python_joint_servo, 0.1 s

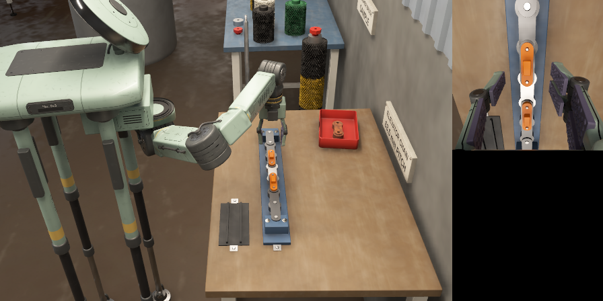R joints 69 112 -70 120 -61 95 -25, 600 -15 127, 0 0 -100, 99 -15 0, 60. Torso joints 607. Base. Camera 336 -1332 1069, 7 80 -59, 99 -12 -5
arm.servo_j([1.199, 1.954, -1.216, 2.088, -1.065, 1.666, -0.441])
arm.gripper.move(0.060)
torso.move(0.607)
base.move(0.000, 0.000, 0.000)

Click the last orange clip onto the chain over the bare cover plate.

arm.servo_j([1.099, 1.980, -1.161, 2.015, -1.021, 1.733, -0.378])
